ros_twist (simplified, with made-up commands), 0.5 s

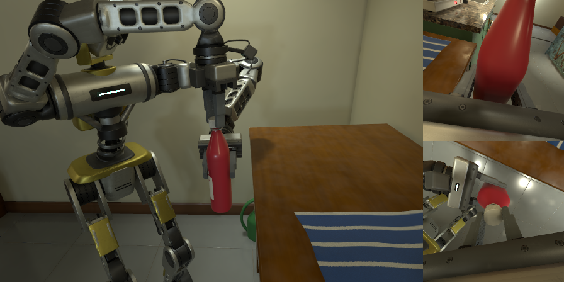R 460 99 249, 0 0 -100, 98 -17 0, 29. L 469 92 123, 69 -67 -26, -70 -72 -1, 52. Camera 892 -247 433, -73 56 -39, 63 77 -7

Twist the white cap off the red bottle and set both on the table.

right_twist: {linear: {x: -0.001, y: 0.001, z: 0.001}, angular: {x: 0.00, y: -0.01, z: 1.93}}
right_gripper: {position: 0.023}
left_twist: {linear: {x: 0.000, y: 0.000, z: 0.000}, angular: {x: 0.00, y: 0.00, z: 0.00}}
left_gripper: {position: 0.046}
